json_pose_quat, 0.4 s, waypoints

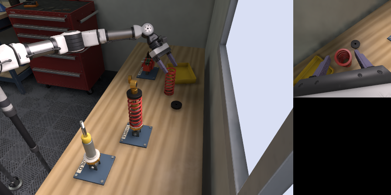R 982 190 162, 49 -50 -71, -72 -69 -1, 76. Base. Camera 765 -669 678, 8 77 -63, 99 -11 0
{"arm": {"position": [0.982, 0.190, 0.162], "rotation": [0.143, 0.850, -0.365, 0.352], "gripper": 0.076}, "base": [0.000, 0.000, 0.000]}

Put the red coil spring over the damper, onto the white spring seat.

{"arm": {"position": [0.988, 0.183, 0.136], "rotation": [0.148, 0.849, -0.365, 0.352]}}
